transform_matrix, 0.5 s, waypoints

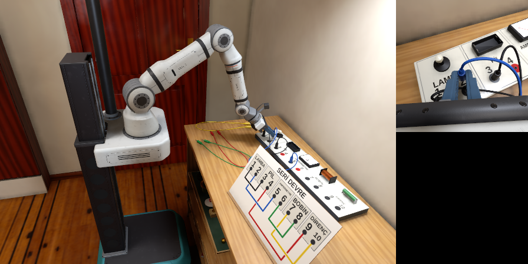R 717 58 79, 74 -17 -65, -22 -98 0, 12. Base. Camera 85 -1037 817, 18 83 -53, 98 -20 2
matrix: 0.633 -0.216 0.743 0.717 -0.139 -0.976 -0.165 0.058 0.762 0.001 -0.648 0.079; gripper: 0.012
base: 0.000 0.000 0.000

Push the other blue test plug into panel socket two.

matrix: 0.632 -0.215 0.744 0.698 -0.138 -0.977 -0.165 0.055 0.762 0.001 -0.647 0.073; gripper: 0.000
